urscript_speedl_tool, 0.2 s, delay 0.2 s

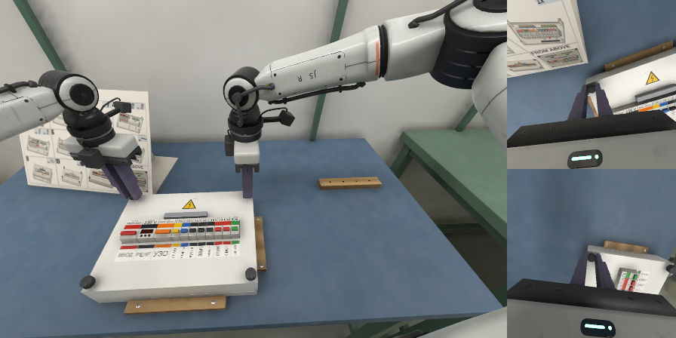R -15 390 358, 0 100 0, 5 0 -100, 18. L -310 390 345, 0 100 0, 99 0 -15, 18. Base. Camera 474, 0 67 75, 100 0 0

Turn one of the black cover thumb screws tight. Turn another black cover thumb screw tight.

speedl(in_tool([0.000, -0.002, 0.000, 0.00, 0.00, -1.02]), a=5) # right
rq_move(189) # right
speedl(in_tool([-0.001, 0.001, -0.002, 0.02, 0.00, -1.04]), a=5) # left
rq_move(188) # left
set_base([0.000, 0.000, 0.00])
